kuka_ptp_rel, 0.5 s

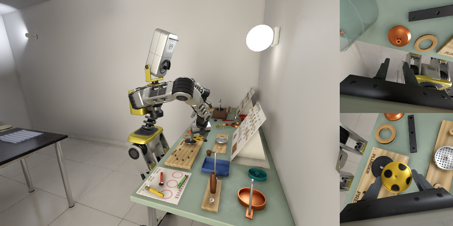R joints 106 19 -129 110 -54 32 -59, 319 16 877, -25 43 -87, 86 50 1, 80. L joints 102 78 -111 134 -73 97 -124, 212 286 941, -45 0 -89, 1 -100 0, 37. Torso joints 408. Base. Camera 549 -974 1314, -38 89 -26, 92 38 -5

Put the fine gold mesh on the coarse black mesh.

R: PTP_REL {A1 3.34, A2 -5.79, A3 -4.49, A4 7.67, A5 -4.96, A6 -10.26, A7 10.61}
R: GRIP(69.9)
